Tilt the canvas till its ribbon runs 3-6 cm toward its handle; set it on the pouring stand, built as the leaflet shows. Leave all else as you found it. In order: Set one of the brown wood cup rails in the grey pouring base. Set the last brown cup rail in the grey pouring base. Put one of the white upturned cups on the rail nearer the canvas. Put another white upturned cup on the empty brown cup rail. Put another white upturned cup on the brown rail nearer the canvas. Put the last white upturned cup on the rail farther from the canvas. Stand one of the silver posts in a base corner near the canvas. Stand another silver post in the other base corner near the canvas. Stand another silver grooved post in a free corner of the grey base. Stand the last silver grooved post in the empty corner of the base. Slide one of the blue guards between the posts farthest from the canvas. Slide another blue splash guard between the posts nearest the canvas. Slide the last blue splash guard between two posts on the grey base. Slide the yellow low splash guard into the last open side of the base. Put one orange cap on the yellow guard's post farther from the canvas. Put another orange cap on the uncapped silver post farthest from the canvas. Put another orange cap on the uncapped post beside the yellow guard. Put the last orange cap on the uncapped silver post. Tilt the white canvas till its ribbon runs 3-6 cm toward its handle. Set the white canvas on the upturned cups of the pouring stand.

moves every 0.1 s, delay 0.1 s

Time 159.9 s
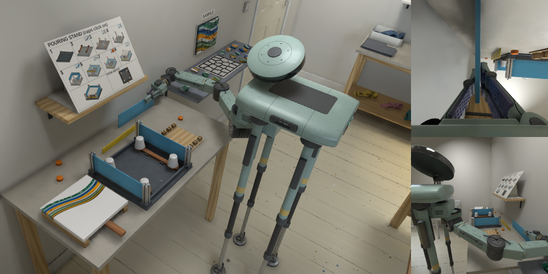C539 R442799695445531422583506444003e551773692

R500494500
R500487500
R499480496
R498479491
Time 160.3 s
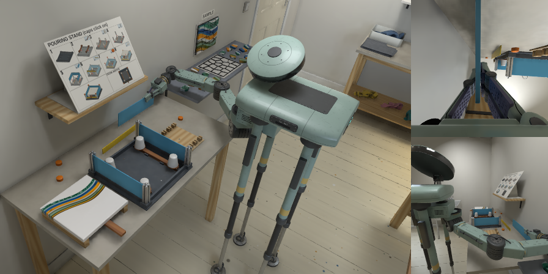C539 R442795695445531423583506444003e551771693

R495482480499500501500
R492486470498500501500
R489486460498500501500e509490502
R487483456498500501500e507488501
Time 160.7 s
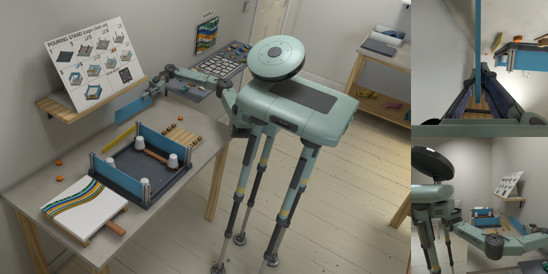C539 R439787682445530422582506444003e556766694

R487482453498500501500e504492501
R487482453498500502500e503492500
R488483454498500502500e501492499
R489483453e497492499
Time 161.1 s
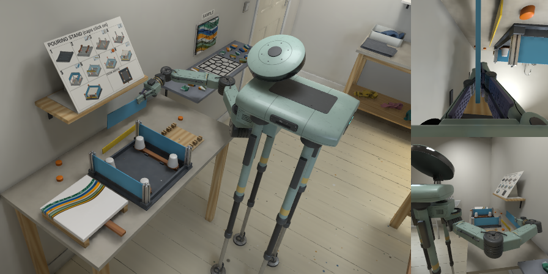C539 R434781664444528422582506443003e557763694

R490480451498499501500
R492479451
R494481453499500499500
R495480452500499498500
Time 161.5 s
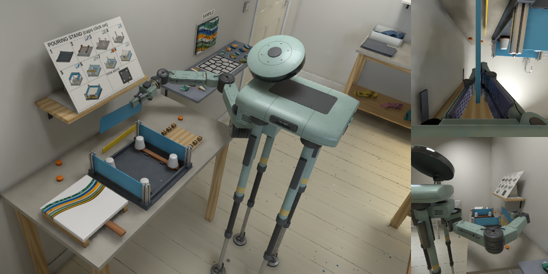C539 R431772642444526421582506444003e555758693

R497479451500499498500
R498480453500499498500
R499482455500499497500
R499484457
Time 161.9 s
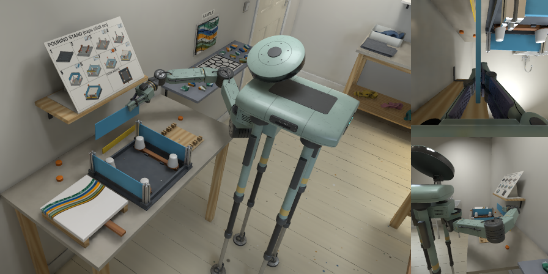C539 R430764621446529421583503445003e551748690

R499489464500500498500
R500494472500500498500
R501500481
R500503489499499499500
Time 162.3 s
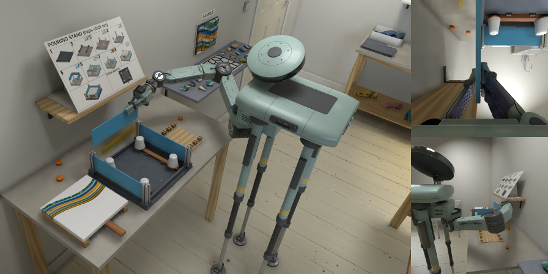C539 R430760606447531421583500445003e547738686

R500503496
R500501499500500500500
R500500500
hold
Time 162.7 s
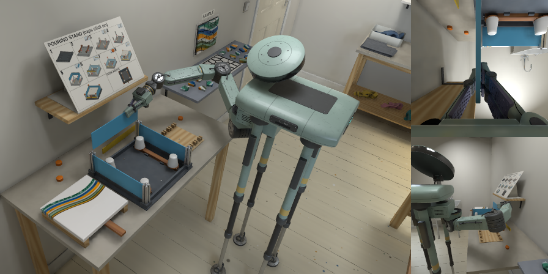C539 R430761605448531421584500445003e546739686

R500501500499500501500
R501504500498500501500
R501506500497501502500
R501508500
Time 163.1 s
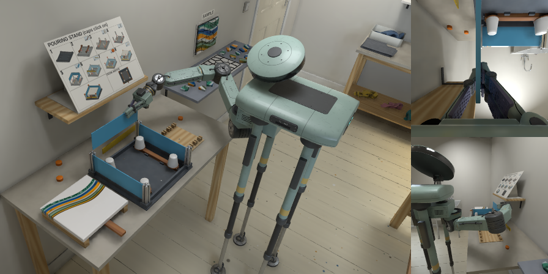C539 R430762605447530420583500445003e546740686

R501508500
R501506501
R501505502
R501506502
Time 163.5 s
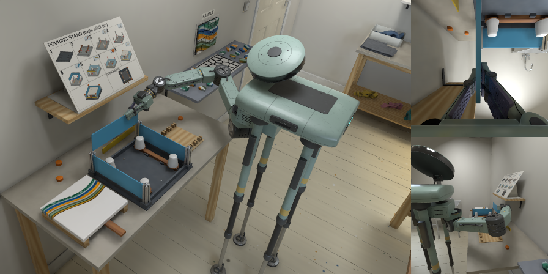C539 R430765605447528420583500444003e547743688

R500507500501500499500
R499510499
R499514498501500499500
R500520499
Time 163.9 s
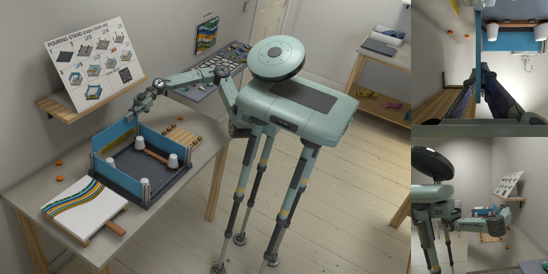C539 R430770605447530421583500444003e546744688

R500525500
R500527500
R500527500
R500522500
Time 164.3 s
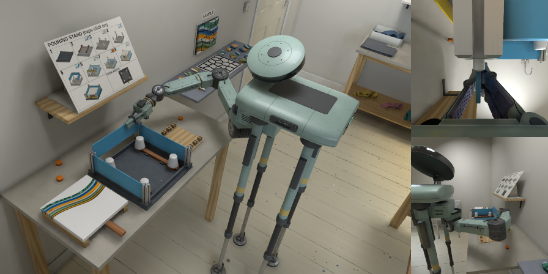C539 R430781605447530421583499444003e545750689

R500514500
R500507500
hold
R500499500
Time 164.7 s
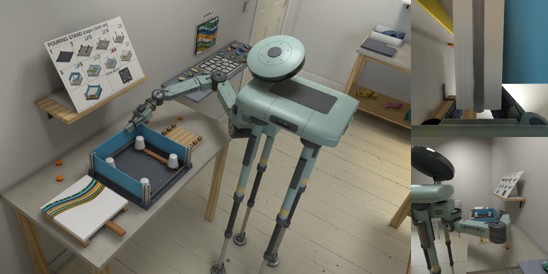C539 R430786605447530421583499445003e544754690

hold
R500499500500500500514
hold
hold
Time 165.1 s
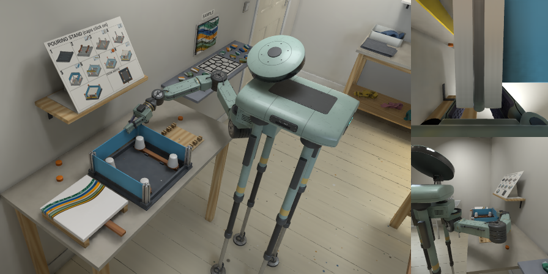C539 R430786605447531421583499445007e544753689

hold
hold
hold
R500499500
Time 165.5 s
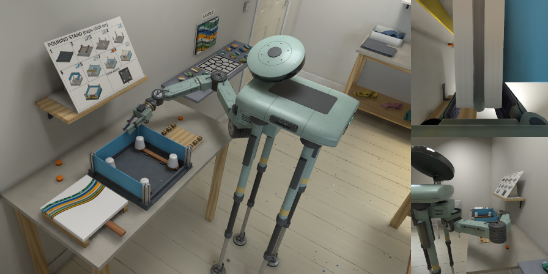C539 R430786605447531421583499445020e544754689

R500494500
R500489500
R500483500
R500479500
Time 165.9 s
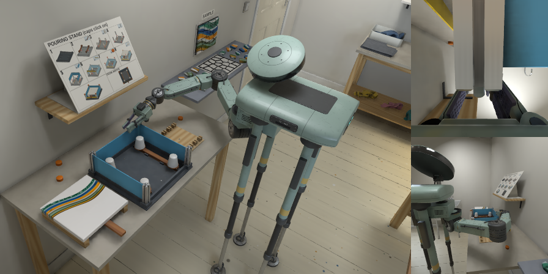C539 R430783605447530421583499444020e544752689

R500476500501500501500
R499477501502499503500
R498485502505497505500
R496493503507496508500
